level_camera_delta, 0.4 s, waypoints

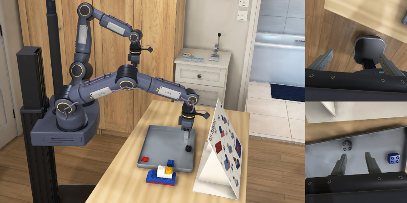R 190 891 1508, 0 100 0, -24 0 -97, 43. L -84 729 1985, 0 100 0, 2 0 -100, 110. Camera 1798, 1 42 91, 100 -2 0

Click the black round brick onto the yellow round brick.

R515535525499502499500 L500500500
